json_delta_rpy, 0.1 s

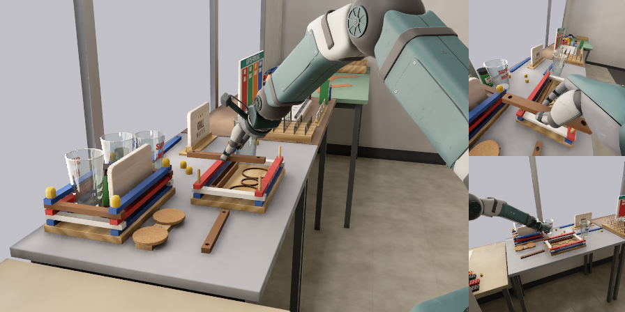R 59 -761 955, 44 -37 -82, -64 -76 0, 7, tips 15 32 124, 15 63 125, 7 44 67. Base. Camera 503 214 1312, -41 -86 -32, -90 43 1

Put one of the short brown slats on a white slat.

{"arm": {"grip": 0.00}}
